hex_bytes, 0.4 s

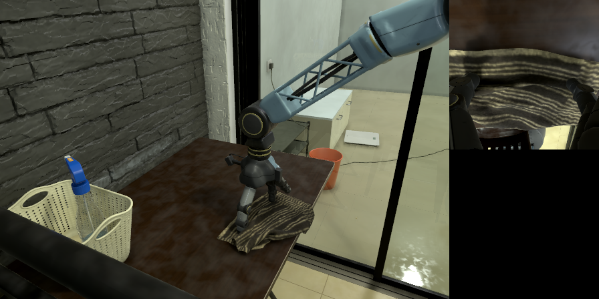R 68 553 749, -2 100 2, 58 0 82, 144, tips 0 -85 175, 30 125 157, 0 82 177, -30 124 158. Camera 1299, -2 43 90, 100 5 0

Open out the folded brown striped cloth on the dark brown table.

6508B07FC8027E26FD26F80080A80D8008008008007FF80D800800800
